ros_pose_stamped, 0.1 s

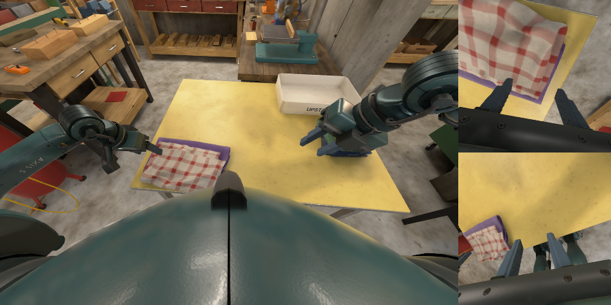R 341 -211 1018, 23 29 -93, -35 -87 -36, 42. L 416 276 895, 32 -19 -93, 14 98 -15, 72. Base. Head 0 54. Camera 102 0 1325, 58 0 -81, 0 -100 0
right_pose: {position: {x: 0.3414, y: -0.2112, z: 1.0184}, orientation: {x: -0.963, y: 0.194, z: -0.084, w: 0.170}}
right_gripper: {position: 0.0417}
left_pose: {position: {x: 0.4163, y: 0.2758, z: 0.8952}, orientation: {x: 0.058, y: 0.980, z: -0.086, w: 0.168}}
left_gripper: {position: 0.0724}
base: {forward: 0.0000, left: 0.0000, turn_left: 0.000}
head: {pan: -0.001, tilt: 0.948}

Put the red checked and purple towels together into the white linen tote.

right_pose: {position: {x: 0.3412, y: -0.2109, z: 1.0186}, orientation: {x: -0.963, y: 0.194, z: -0.084, w: 0.170}}
left_pose: {position: {x: 0.4271, y: 0.2784, z: 0.8737}, orientation: {x: 0.067, y: 0.980, z: -0.087, w: 0.167}}
base: {forward: 0.0001, left: -0.0001, turn_left: 0.000}
head: {pan: -0.001, tilt: 0.947}
